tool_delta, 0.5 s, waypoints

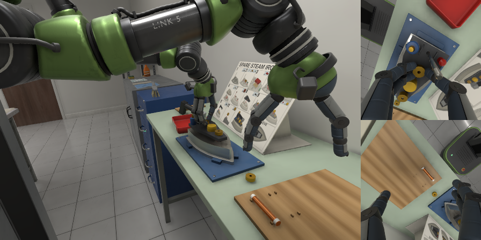R 181 171 300, 0 100 0, -94 0 33, 126, tips 0 -72 145, 12 71 147, -12 71 146. L 74 243 646, 0 100 0, 72 1 69, 15, tips 0 15 145, 12 -17 146, -12 -17 147. Base. Camera 344, -3 35 94, 100 8 0

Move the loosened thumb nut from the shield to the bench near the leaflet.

R500500500500500500499t500501500i500501500m500500500 L508513408500500478485t500488496i500510497m500511496 B500500500
